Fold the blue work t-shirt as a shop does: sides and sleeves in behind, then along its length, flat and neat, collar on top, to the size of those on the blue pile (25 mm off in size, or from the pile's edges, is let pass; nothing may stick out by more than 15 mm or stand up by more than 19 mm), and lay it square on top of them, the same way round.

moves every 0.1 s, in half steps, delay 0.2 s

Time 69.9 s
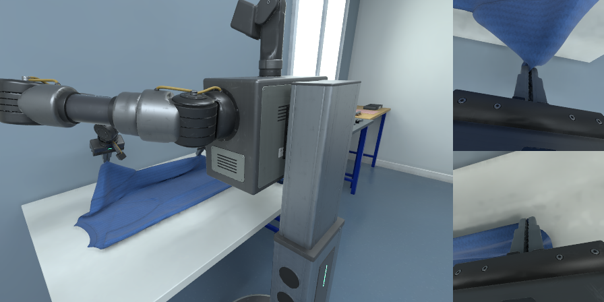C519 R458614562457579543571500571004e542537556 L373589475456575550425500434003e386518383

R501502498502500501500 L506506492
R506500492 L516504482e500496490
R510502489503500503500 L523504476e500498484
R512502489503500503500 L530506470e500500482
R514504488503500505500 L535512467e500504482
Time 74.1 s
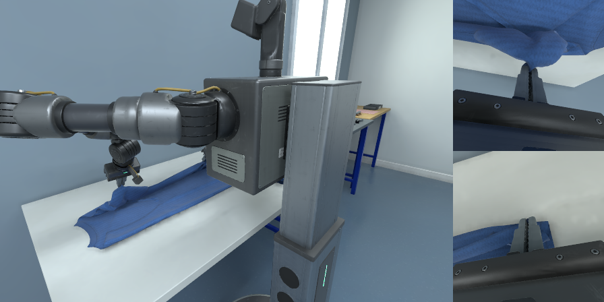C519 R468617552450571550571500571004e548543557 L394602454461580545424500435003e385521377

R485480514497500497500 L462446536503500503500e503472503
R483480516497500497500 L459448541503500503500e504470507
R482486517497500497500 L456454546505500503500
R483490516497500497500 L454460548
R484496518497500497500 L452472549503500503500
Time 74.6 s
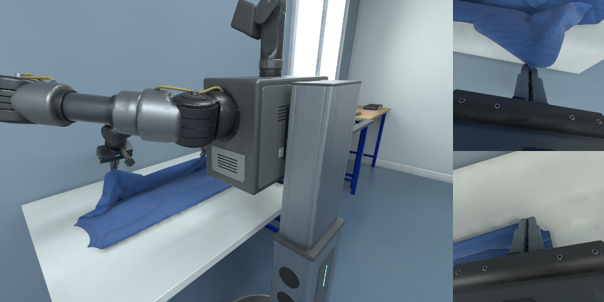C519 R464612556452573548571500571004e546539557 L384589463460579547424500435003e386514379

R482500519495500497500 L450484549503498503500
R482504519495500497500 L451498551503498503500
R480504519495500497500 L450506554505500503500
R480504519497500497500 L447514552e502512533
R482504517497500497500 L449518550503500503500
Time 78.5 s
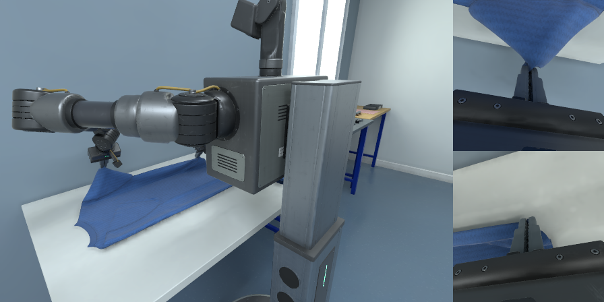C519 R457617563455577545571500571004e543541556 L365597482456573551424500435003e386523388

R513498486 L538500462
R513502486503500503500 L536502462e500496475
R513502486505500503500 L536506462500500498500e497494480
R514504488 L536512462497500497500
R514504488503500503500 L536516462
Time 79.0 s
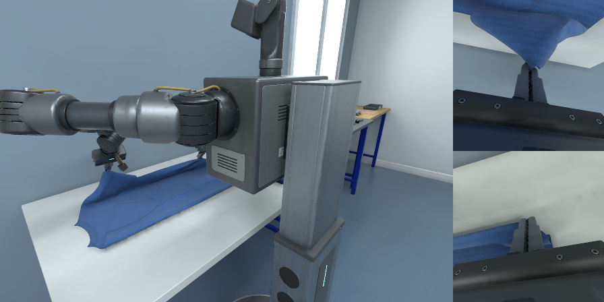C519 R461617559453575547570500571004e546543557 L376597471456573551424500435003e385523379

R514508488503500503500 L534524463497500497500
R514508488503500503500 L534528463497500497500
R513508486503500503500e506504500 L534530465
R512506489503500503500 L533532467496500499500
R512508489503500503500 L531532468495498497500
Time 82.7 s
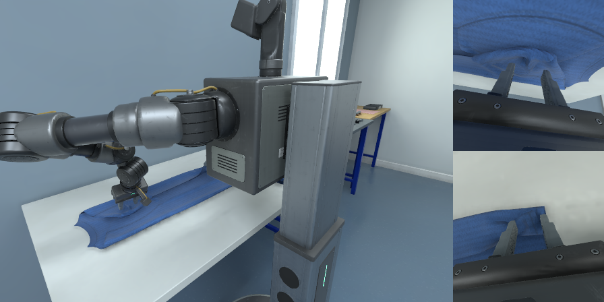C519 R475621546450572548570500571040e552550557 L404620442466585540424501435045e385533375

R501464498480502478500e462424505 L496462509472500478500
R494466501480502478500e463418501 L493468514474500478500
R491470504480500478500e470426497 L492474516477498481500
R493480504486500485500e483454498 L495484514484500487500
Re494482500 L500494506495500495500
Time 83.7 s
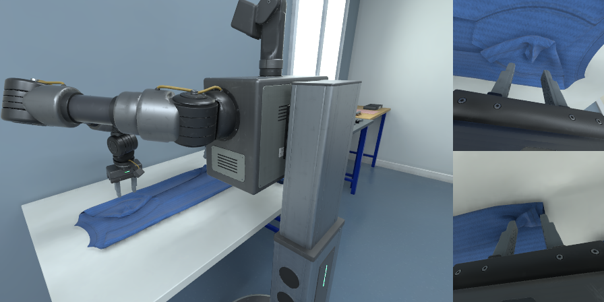C519 R474611545467588533571500571040e543531557 L403611445484597519425501434045e386518385

R497502503492500494500e493482496 L493500520495504495500
R497504503489500490495 L492504525492506494509
R493504506486500487500 L489506532490508492500
R489508507486500485497 L487510538488508493505
R488510509484500485500 L485514541487508491500
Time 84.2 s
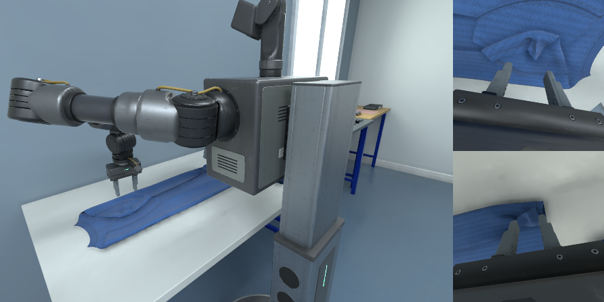C519 R473612546473593527571500571034e541528557 L401612450490599513422500437054e387518391

R486512512484500485497 L487516538487508491505
R487514514484500483500 L488518534487510491500
R484516512484500483500 L488520534489510490503
R484518512484500483500 L486524536492506494500
R483522515484500485494 L486530536495504497503e516512549
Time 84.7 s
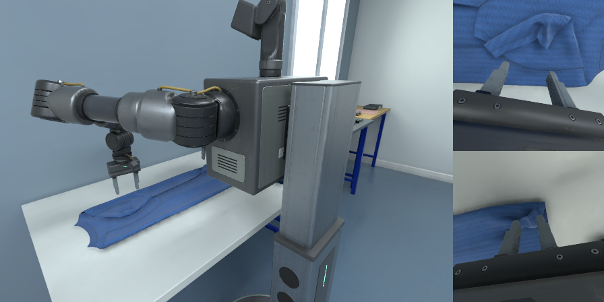C519 R470615549487598513571500571028e535529554 L398616460499600503417500444067e390521404

R480536517486500485500 L487538532498502499500
R478548520486500485500e439514464 L490542527
R484552512489500488500e447518468 L496544516
R491542506e475518482 L497536505
R500532500 L500526500
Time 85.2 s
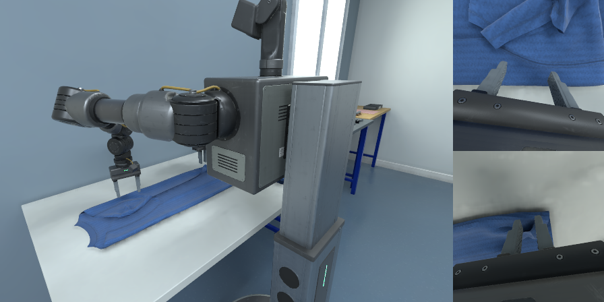C519 R465625553499600500571500571022e521532547 L395626467501600500416501445070e393527414

R504522501 L502516500
R504512499 L503510497
R503506495 L507504494
R504500493 L512502489
R510500489 L517500484
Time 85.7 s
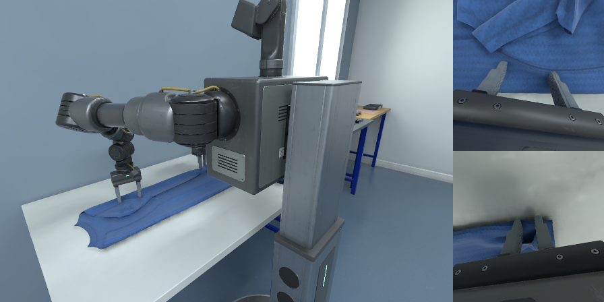C519 R466630553500600500571500571022e521535546 L396630467500600500416501445070e393529414

R515500486 L524500480
R517500484 L529500476
R517500485 L531500474
R517500484 L529500474
R517500484 L529500474
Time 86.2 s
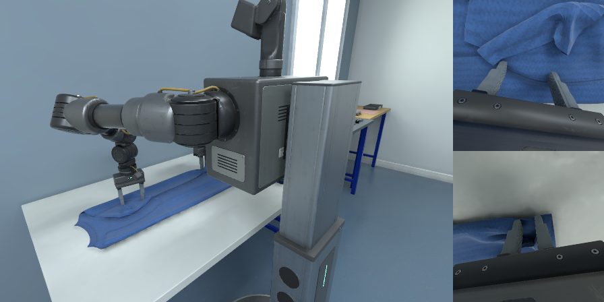C519 R469630549500600500571500571022e524535548 L401630462500600500416500445070e392530410

R517500484 L529500474
R517500484 L529500476e496496493
R517500484 L529500476
R515500486 L526498479
R514498488 L522498480
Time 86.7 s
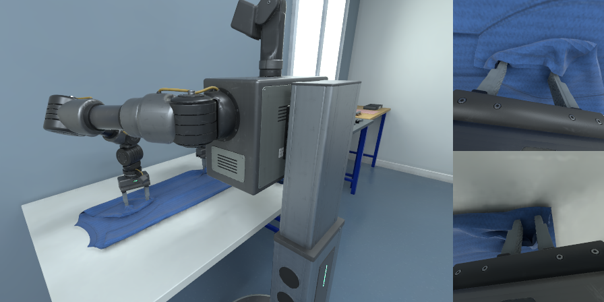C519 R473630545500600500571500571022e528536551 L409630456500600501416500445070e390529407

R510500491 L517500485
R507500494 L512502491
R503500497 L505500497
L501500498
hold
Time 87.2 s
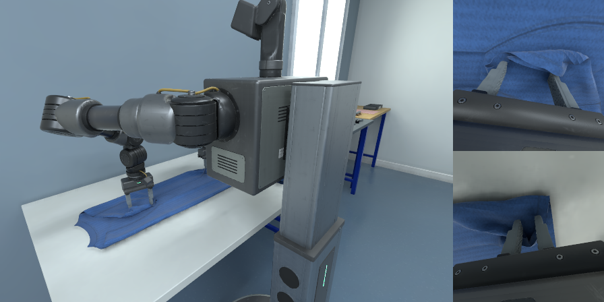C519 R475630543500600500571500571022e530536551 L412630453500600501416501445070e390530405

hold
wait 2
R500486500 L505500497
R501472498500498500497 L510500491500504500500
R500464498500494500496 L518500483500506500500
R500466498500488500500e496462501 L527500475500508500500
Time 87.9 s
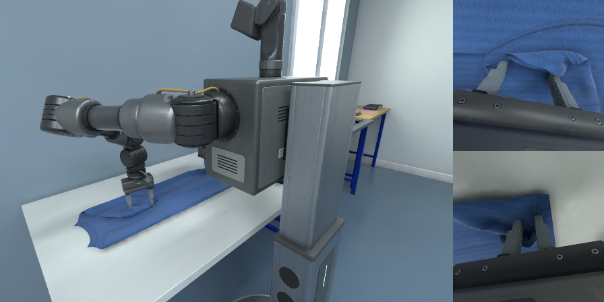C519 R475628543500600500570500571022e530534552 L413630452500600500416501446070e390530405

R498470500500478500500e492462502 L533500469500510500500
R497474503500468498500 L538500464500514500500
R497482503500464498500 L541502459498516500500
R495484503500464500496 L543500458500516500500
R497492503500464500500 L547502455500518500500e500500498
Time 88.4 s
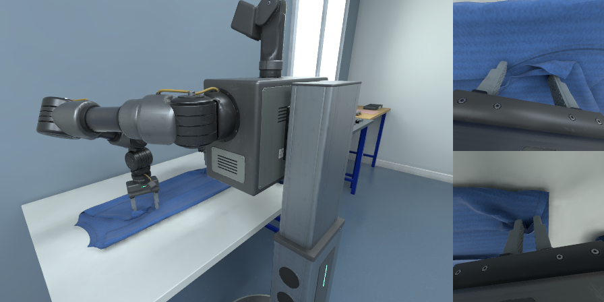C519 R474621544500600500554500584018e529527552 L422630444500600500411500455070e389531402

R497494503500464500500 L547500457500518500500e500504500
R497494503500464500500 L540498463500518500500e500504502
R497496503500464500497 L532500469500518498500e502504501
R497496503500466500500 L523496476498518499500e500502502
R499496502500466500500 L516490482500520500500e500496500
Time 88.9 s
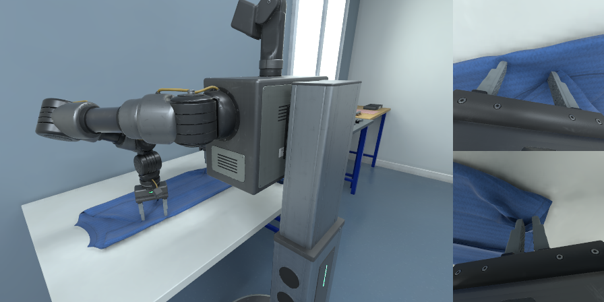C519 R473619544500600500525500597011e528523551 L432631434500600500405500469070e389532402

R499496502500464500500 L513484484500520500500
R499494502500464500500 L510478489500520500500
R499496502500464500500 L504478493498520500500
R499496502500464500497 L501480496500520500497
R499498502500464500500 L497482497500518500500
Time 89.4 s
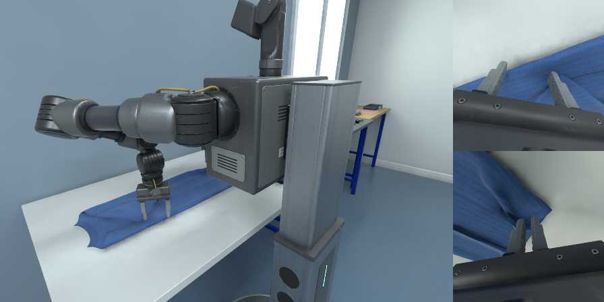C519 R473618545500600500494500600011e527521550 L435626430500600500401500487070e389529402

R499498502500464500500 L495482497500518500495
R498498500500466500500 L495482497500520500500
R498496500500466500500 L493482498500520500500
R498498500500464500500 L491482498500520500500
R498498500500464500494 L489482499500518500496
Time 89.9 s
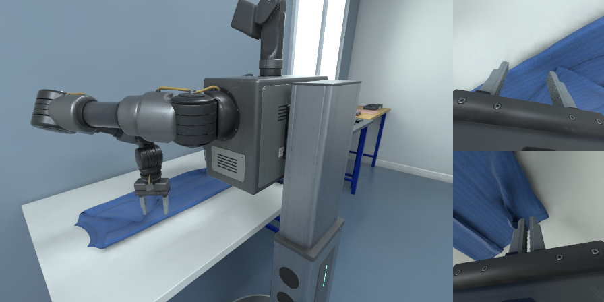C519 R472618545500600500466500594006e526519550 L434622430500600500400500502065e388526401

R498500500498464500500 L487482499500520500500
R500498500498466500500 L485484500500520500500
R500500502500470500500 L486484501500516500500
R500498500500474500500 L486486503500514500500
R500500500500480500500 L488490503500510500500
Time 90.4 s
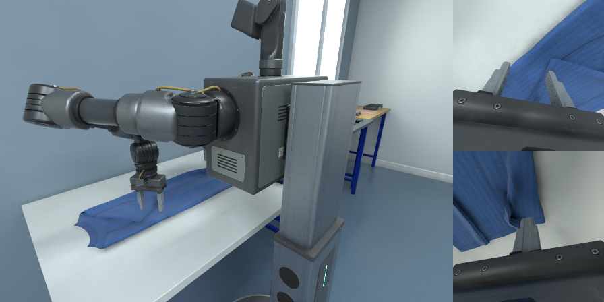C519 R472617546500600500437500578000e525517549 L431618429500600500402500520061e387522396

R500500500500486500500 L492494502498506500500
L496498501
L499500502500502500500
L500500500
hold
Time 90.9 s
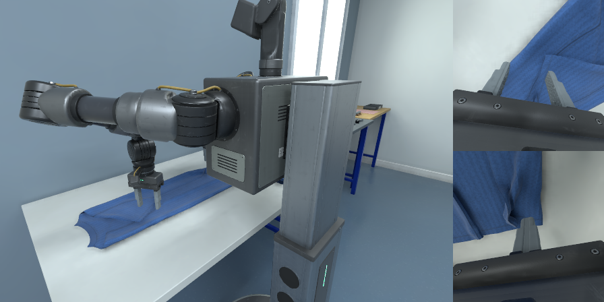C519 R472617546500600500429500571000e525517549 L429616430500600499403500525061e387520395

hold
R502502501
R503508503498500499510
R506514507495500495506
R506520509494500493508
R506526509492500492500
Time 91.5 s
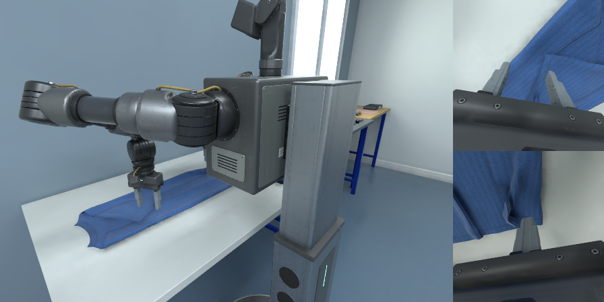C519 R473618546501600499429502571000e525518549 L429616430500600500403500526061e387520395

R506534507492500492503
R503536505491500490500
R503536503492500492500
R500534502492500494500
R500530502495500495500
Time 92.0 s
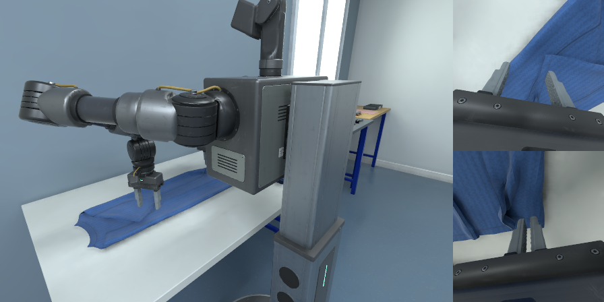C519 R474626548509599492430512570008e519525546 L429616430500600500403500526061e387520395

R500522500497500497500
R501514498500500498510
R507506494502500501500
R510502491503500505519
R510502491503500505500
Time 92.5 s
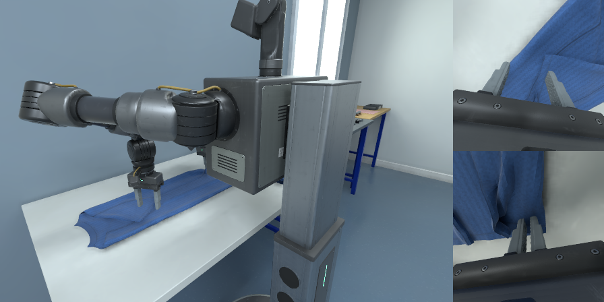C519 R474632548512599488430517570009e517529544 L429616430500600500403500526061e387520395

R510502491505500505510
R510502491505500503500
R510502491503500503510
R510500489
R510500491502500501510
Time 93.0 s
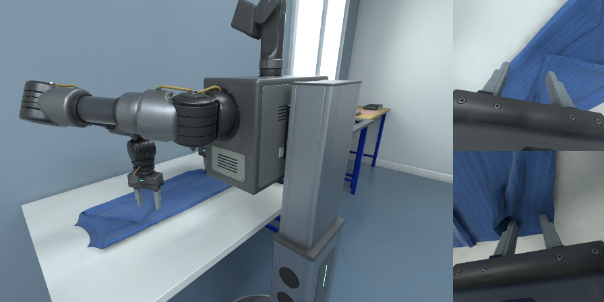C519 R476631546508599492430511570038e521527547 L429616430500600500403500526061e387520395

R510502491502500501500
R508502492500500502510
R508500490500500502500
R510500491500500502511
R510502491
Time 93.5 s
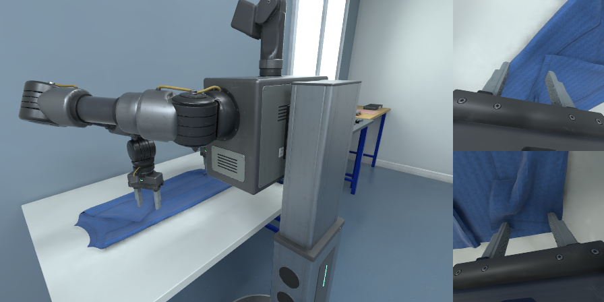C519 R478631544506600494430509570068e525527549 L429616430500600500403500526061e387520395

R510502491500500500510
R510502491502500501500
R510500491502500501510
R508502492
R508502492500500500510
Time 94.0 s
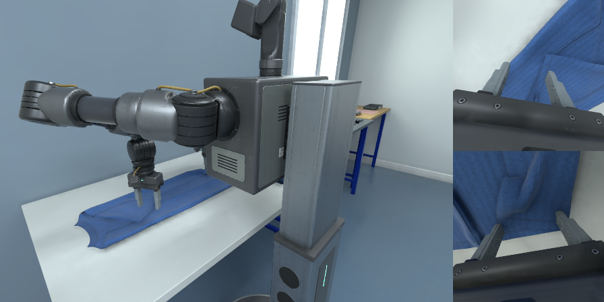C519 R481631541504600496429506570095e528526551 L429616430500600500403500526061e387520395

R508502492
R507500494500500500500
R503502497500500500500
R501500498
R500496500
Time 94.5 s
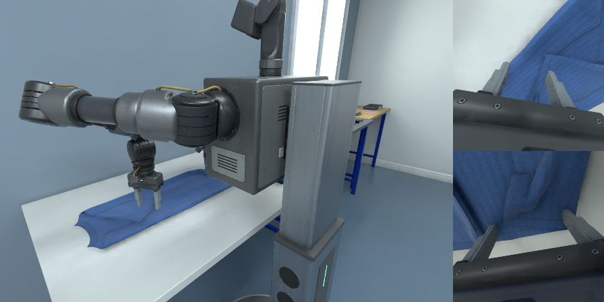C519 R483631539504600496429505571108e529526552 L429616430500600500403500526061e387520395

R500488500
R500478500
R500468500
R500460500
R500454500
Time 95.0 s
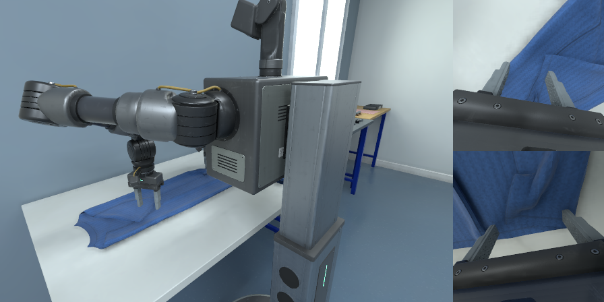C519 R483628539504600496429505571108e530523552 L429616430500600500403500526061e387520395

R500456500
R502462500
R500476500
R500490500
hold
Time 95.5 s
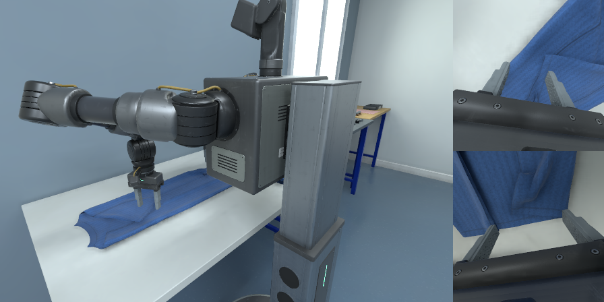C519 R483618539504600496429505571108e532517553 L429616430500600500403500526061e387520395

hold
R498500499
R496500499 L500500502 B500500497
R495500497 L501500506 B500500494
R493500498500498500500 L502500510500502500500 B500500490
R491502496 L503498512500504500500 B500500488
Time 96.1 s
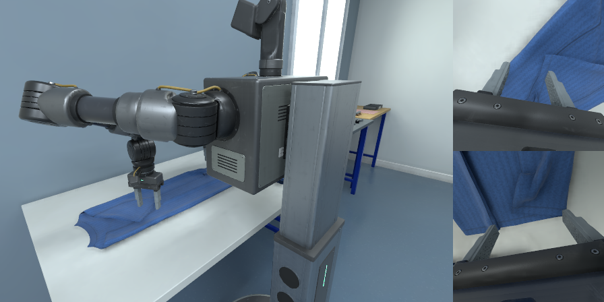C519 R483618539504600496429505571108e531517552 L429616430500600500403500526061e387520395

R486500493500496500500 L503498512 B500500485
R479500491500496500500 L502500510500502500500 B500500483
R475498490500494500500 L502500508500502500500 B500500480
R470500487500494500500 L502500508500504500500 B500500479
R466500486500492500500 L502500508 B500500478
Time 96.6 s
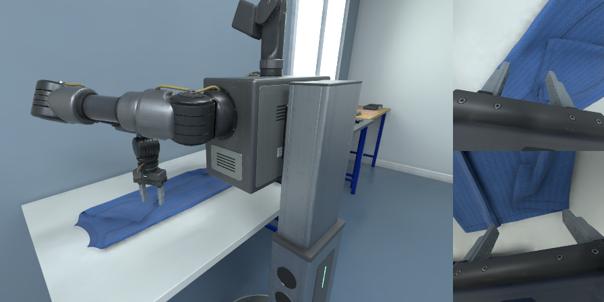C519 R486618541504600496431505572108e536517550 L431616439500600500406500533061e388520408

R463500484500492500500 L503500505 B500500477
R461500485500492500500 B500500477
R459500483500490502500 L500500502 B500500477
R456500482500490502500 B500500478
R458500482500490500500 L500500500 B500500478
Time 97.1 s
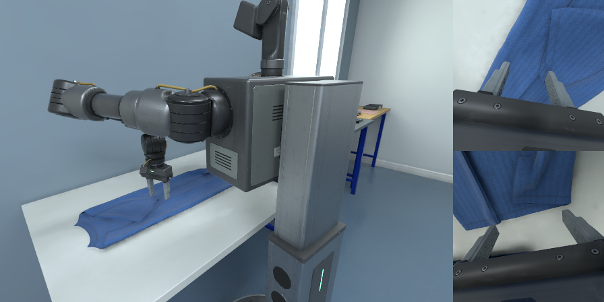C519 R488618542504600496432506573108e538518546 L434616449500600500409500542061e388520421

R459500483500492500500 L500500498 B500500480
R461500483500492500500 L499500494 B500500482
R463500484500492500500 L498500492500498500500 B500500485
R466500486500492500500 L498500492 B500500487
R470500487500494500500 L496500493500498500500 B500500490
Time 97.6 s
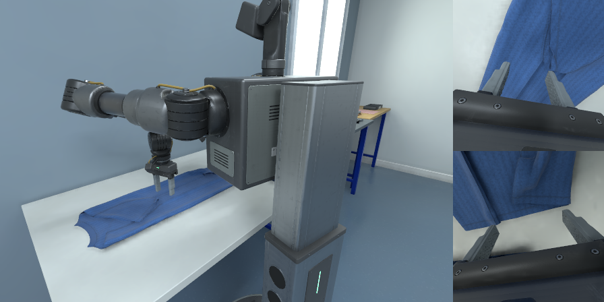C519 R487618541504600496432505573108e538519541 L437616456500600500413500549061e389520431

R475500490500494500500 L496500491500498500500 B500500493
R482498492 L495500489500496500500 B500500496
R484498494500496502500 L495498489e496494491
R488498495 L496498491500498500500e499494494
R491500496500498500500 L497500495e499496496
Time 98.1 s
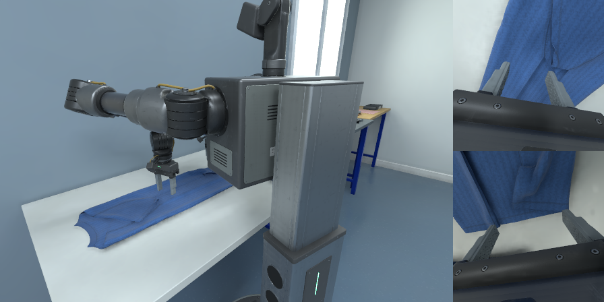C519 R485618540504600496430506572108e536519538 L438616457500600500413501549061e389521433

R493500498 L499500496500498500500
hold
hold
hold
R500500500500504500500 L505498503500502500500
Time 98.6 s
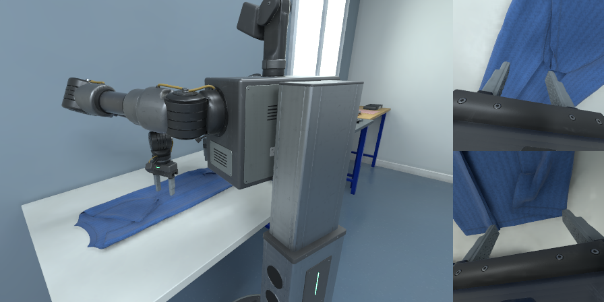C519 R482618539504600496429506571108e534519537 L437616456500600500412500548061e389520432

R498498499500510500492 L507498504500504500497
R496498499500516500500 L513496509502506500500
R494498500502522500485 L520494514502508500500
R492498500502530500500 L525494518504512499500
R489498499502534500492 L528492520504514499497
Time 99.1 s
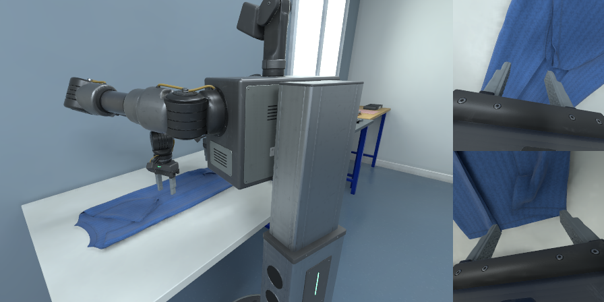C519 R482618539504600496435506576094e534520537 L439616457501600500414500551058e389519433

R489498499500536500500 L530492521503516497500
R489498497500536500492 L530490521501516498500
R489498499502538501500 L530492521502514500500
R489498499502538501492 L530492521504514499496
R491496498502536500500 L532492521503514497500
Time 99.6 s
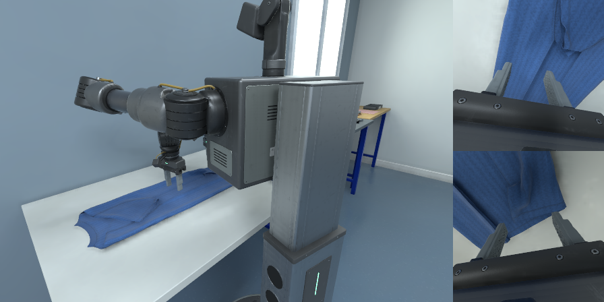C519 R479617539502600496465504593077e533522537 L447613463502600503422500562055e394518442

R491498498502536500491 L532490521503516497500
R487498497502536500500 L530492521504516499500
R489498499502538500492 L530492521504516499497
R489496499502538500500 L530492521504514499500e521488526
R490496500502536500492 L530490521503514497500
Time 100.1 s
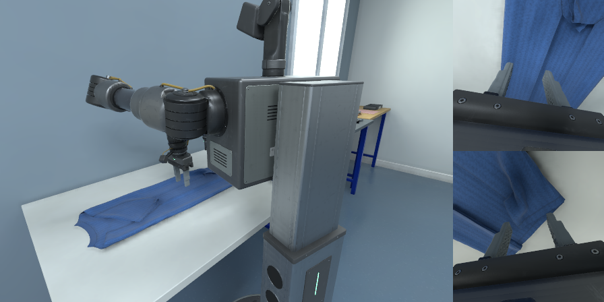C519 R476617538502600497493503600053e532524536 L454612468504600505430499571048e398518447

R489498499502536500500e491500496 L530490521502514500500
R489498499500536502492e495494497 L530492521502514500497
R489498499502538501500e495496495 L531492523504516499500
R492496500502538500492e492500494 L531490523503516497500
R491500496502536500500e492508494 L532494519503516497500
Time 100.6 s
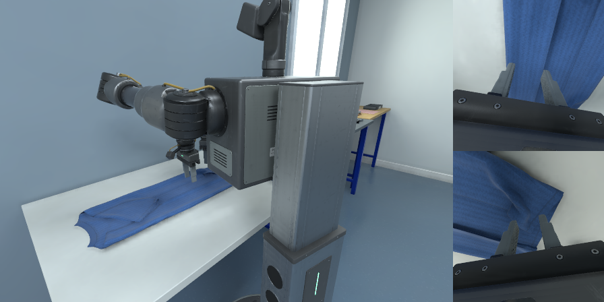C519 R473615538500600498529502596036e530524535 L462609474506600507441497580045e405515455

R487494499502536500492e490500494 L530488521503514497496
R489498499502536500500e488498495 L530492521504514499500
R489496499500536500495e490496492 L530492521504514499500
R492496500500532500500e491496496 L527492518504514499500
R494500500502528500500 L522496515502512500500
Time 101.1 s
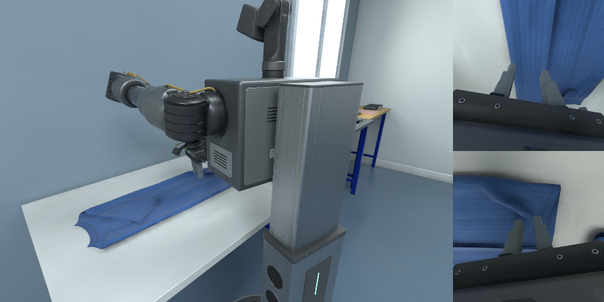C519 R471615538500600499556500583015e528525533 L469607479508599509451496587041e409515458

R496498499502520500500 L516494513502508500500
R496500499500512500500 L512496507
R498500500500506500500
R500500500500502500497 L502500500500502500500
hold
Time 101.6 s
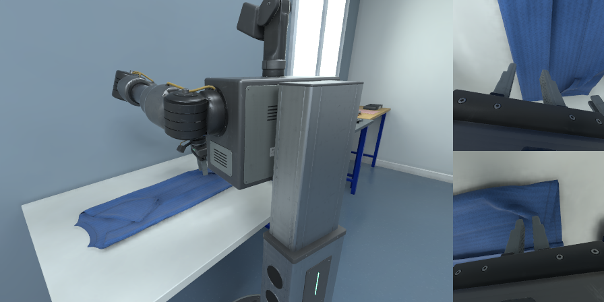C519 R469615538500600500571500571015e526525532 L474606482509599510457495590041e413514462

hold
hold
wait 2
R500500500500500502500 L503500503500502500500
R500500500499500502503 L505500505500506500500
R500502502497500503500 L513500509500514502500
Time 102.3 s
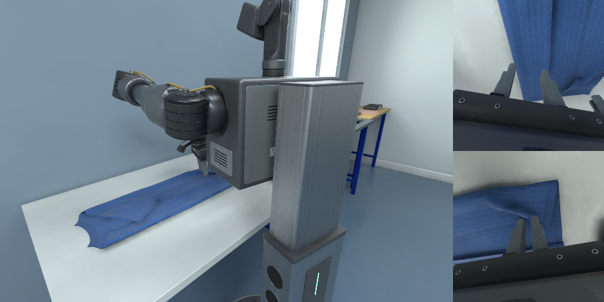C519 R470615538500600500570500571012e526525532 L474606482510599510458495591041e413514462

R501502504497500503505 L517500512499520502500
R503504505495500505500 L521500517499526502500
R504504507495500505500 L524502521499530504500
R504506507495500505500 L526504522501532504500
R503504505493500506505 L529504524501532504500
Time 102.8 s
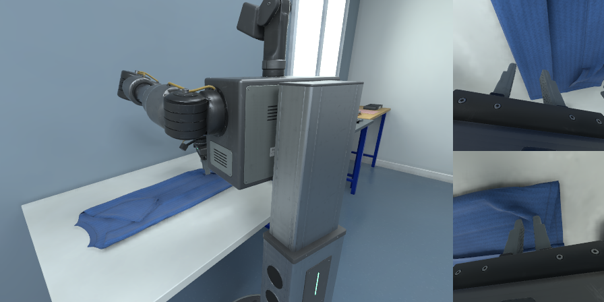C519 R470616539497600496570505571017e529526534 L478606486509599507476495597041e418514466

R503504505493500506500 L529506524499532502500
R502504508493500506500 L529508524499532504500
R502504508496500507500 L527508524501530504500
R501504506496500507505 L527508524501530504500
R503504505495500505500 L529510524499532504500
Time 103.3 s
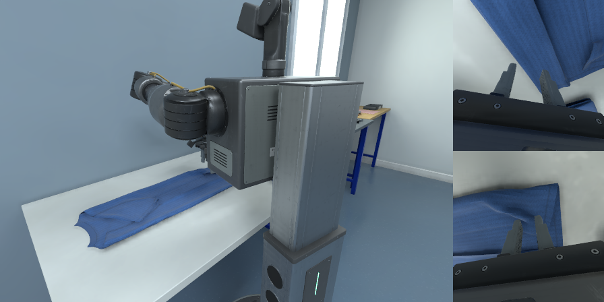C519 R470617541491599491570512570022e533528537 L485608492507600505504495600041e427515472

R503504505493500506500 L529512526499532504500e543500522
R504504507493500506500 L529514526499532504500e542496520
R504506507493500506505 L530514528501532504500
R503506505493500506500 L530516528501532504500
R501502506495500505500 L528516528500530502500
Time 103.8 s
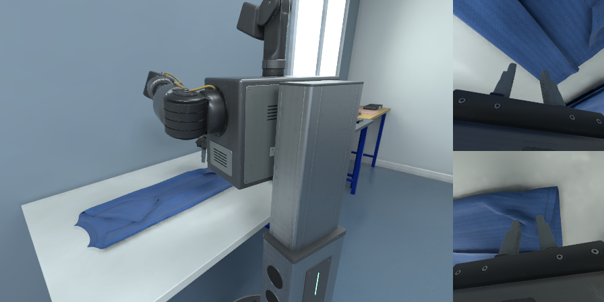C519 R471618542487598487569519570032e537529539 L492611497505600502529496596041e436515476

R502502508495500505500 L527518526499530502500
R502504508493500506505 L527520526499532504500
R504506507493502506500 L530522528499532504500
R503504505494500508500 L532524529501532504500
R503504505496500507500 L530526530501530504500
